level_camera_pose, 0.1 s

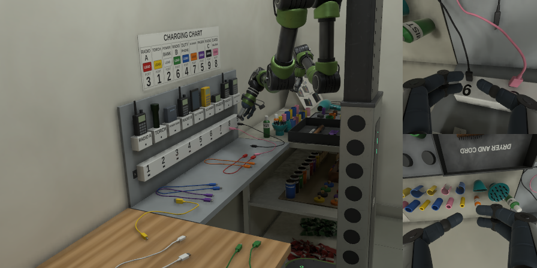R 489 428 2252, -20 97 11, -48 0 -88, 21, tips 0 -20 130, 12 18 131, -12 18 131. L 186 514 2051, -20 90 39, -63 18 -75, 21, tips 0 20 129, 12 -18 131, -12 -19 131. Base. Camera 646, -2 27 96, 100 6 0
R622607813480597511452500412021t500500500i500500500m500500500 L547629763480590539437518425021t500500500i500500500m500500500 B500500500

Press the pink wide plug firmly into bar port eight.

Rt500499500i500501500 L547629763479590539437518424022
